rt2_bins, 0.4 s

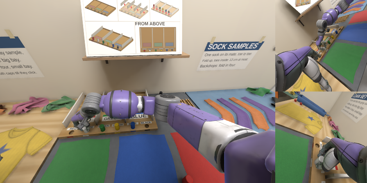R 553 77 47, 0 1 -100, 70 71 1, 19, tips 15 28 124, 24 61 125, 6 63 124, -10 43 56. L 400 300 202, 0 0 -100, -64 77 0, 96, tips 15 12 123, 21 -106 124, 4 -106 125, -13 -107 122. Base. Head -28 36. Camera 174 -41 493, 71 -38 -59, -47 -88 0

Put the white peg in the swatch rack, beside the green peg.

0 128 128 128 128 128 128 171 128 122 128 128 135 128 128 134 128 128 128 130 128 128 128 128 128 128 0 128 128 128 128 128 128 128 128 128 128 128 128 128 128 128 128 128
